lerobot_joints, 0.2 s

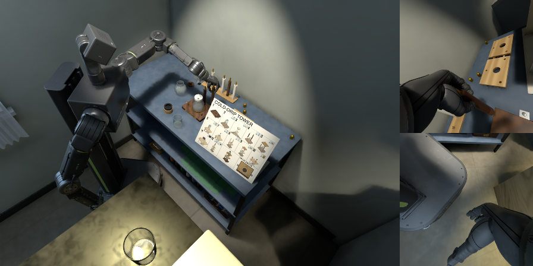R joints -33 28 -31 57 28 -15 17, -49 -298 439, -62 8 -78, 78 0 -62, 81, tips 13 -10 103, 18 89 104, 3 90 105, -11 90 102, -24 88 86. L joints 100 68 -110 107 52 -55 65, 570 345 967, 10 3 -99, -97 -20 -11, 12, tips 13 -25 104, 21 -49 106, 5 -51 105, -8 -35 48, -18 -34 43. Torso joints 710. Base. Camera 558 -795 1952, -3 63 -78, 99 10 4
{"right_j1.pos": -33.3, "right_j2.pos": 28.3, "right_j3.pos": -31.0, "right_j4.pos": 57.1, "right_j5.pos": 28.3, "right_j6.pos": -14.8, "right_j7.pos": 16.7, "right_grip.pos": 100, "right_thumb_x.pos": 12.6, "right_thumb_y.pos": -10.4, "right_thumb_z.pos": 103.3, "right_index_x.pos": 17.7, "right_index_y.pos": 89.0, "right_index_z.pos": 104.3, "right_middle_x.pos": 3.3, "right_middle_y.pos": 89.7, "right_middle_z.pos": 105.3, "right_ring_x.pos": -10.5, "right_ring_y.pos": 89.9, "right_ring_z.pos": 102.2, "right_little_x.pos": -23.7, "right_little_y.pos": 87.9, "right_little_z.pos": 85.7, "left_j1.pos": 100.3, "left_j2.pos": 68.1, "left_j3.pos": -109.6, "left_j4.pos": 106.5, "left_j5.pos": 51.6, "left_j6.pos": -55.0, "left_j7.pos": 65.0, "left_grip.pos": 15, "left_thumb_x.pos": 12.7, "left_thumb_y.pos": -25.3, "left_thumb_z.pos": 104.3, "left_index_x.pos": 20.9, "left_index_y.pos": -49.3, "left_index_z.pos": 105.8, "left_middle_x.pos": 4.9, "left_middle_y.pos": -51.4, "left_middle_z.pos": 105.1, "left_ring_x.pos": -8.2, "left_ring_y.pos": -35.4, "left_ring_z.pos": 47.6, "left_little_x.pos": -18.1, "left_little_y.pos": -34.0, "left_little_z.pos": 43.4, "t1.pos": 710.5, "forward.pos": 0.0, "left.pos": 0.0, "turn_left.pos": 0.0}

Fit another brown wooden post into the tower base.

{"right_j1.pos": -33.4, "right_j2.pos": 28.4, "right_j3.pos": -31.0, "right_j4.pos": 57.2, "right_j5.pos": 28.3, "right_j6.pos": -14.8, "right_j7.pos": 16.7, "right_grip.pos": 100, "right_thumb_x.pos": 12.5, "right_thumb_y.pos": -10.3, "right_thumb_z.pos": 103.3, "right_index_x.pos": 17.8, "right_index_y.pos": 89.0, "right_index_z.pos": 104.3, "right_middle_x.pos": 3.3, "right_middle_y.pos": 89.6, "right_middle_z.pos": 105.3, "right_ring_x.pos": -10.6, "right_ring_y.pos": 89.9, "right_ring_z.pos": 102.2, "right_little_x.pos": -23.7, "right_little_y.pos": 87.8, "right_little_z.pos": 85.8, "left_j1.pos": 98.8, "left_j2.pos": 60.2, "left_j3.pos": -109.2, "left_j4.pos": 111.3, "left_j5.pos": 46.7, "left_j6.pos": -65.0, "left_j7.pos": 80.8, "left_grip.pos": 0, "left_thumb_x.pos": 13.5, "left_thumb_y.pos": -37.8, "left_thumb_z.pos": 101.3, "left_index_x.pos": 19.3, "left_index_y.pos": -42.7, "left_index_z.pos": 103.7, "left_middle_x.pos": 4.7, "left_middle_y.pos": -45.6, "left_middle_z.pos": 102.8, "left_ring_x.pos": -8.3, "left_ring_y.pos": -34.8, "left_ring_z.pos": 48.0, "left_little_x.pos": -17.8, "left_little_y.pos": -34.1, "left_little_z.pos": 43.5, "t1.pos": 710.4, "forward.pos": 0.0, "left.pos": 0.0, "turn_left.pos": 0.0}
